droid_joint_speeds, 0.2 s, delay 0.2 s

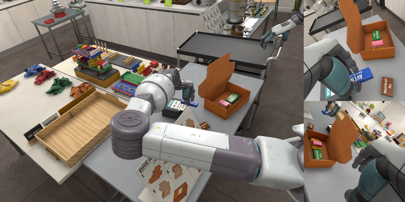R joints 104 40 -53 60 107 -81 -66, 906 -279 306, 16 16 -97, 16 97 19, 62, tips 21 17 153, 30 99 154, 6 99 154. L joints 137 68 -119 105 109 -43 -8, 701 316 187, -12 -13 -98, -79 61 2, 25, tips 22 -35 153, 29 -80 155, 6 -82 154. Torso joints 439. Base. Camera -158 608 959, 77 -7 -64, -19 -98 -11

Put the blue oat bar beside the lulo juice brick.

[-0.01, 0.00, -0.02, 0.00, 0.01, 0.01, -0.01, 0.48, 0.000, 0.000, 0.000, 0.000, 0.000, 0.000, 0.000, 0.000, 0.000, -0.48, -0.29, 0.52, 0.26, -1.40, -0.24, 2.02, 0.91, 0.000, 0.000, 0.000, 0.000, 0.000, 0.000, 0.000, 0.000, 0.000, 0.006, 0.000, 0.000, 0.00]
